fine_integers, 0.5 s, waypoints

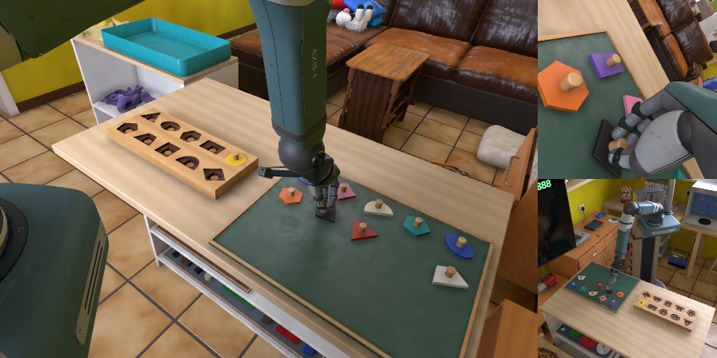R 368 -465 35, -15 -18 -97, 77 -63 0, 9, tips 15 36 124, 24 60 126, 6 60 125. Base. Camera -133 -208 559, 74 -18 -64, -20 -98 5
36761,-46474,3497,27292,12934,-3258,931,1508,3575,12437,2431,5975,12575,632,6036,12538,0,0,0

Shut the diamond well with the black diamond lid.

36714,-46439,4587,27232,12967,-3312,0,1514,3900,12347,2377,5840,12507,632,5768,12404,20,-1,5
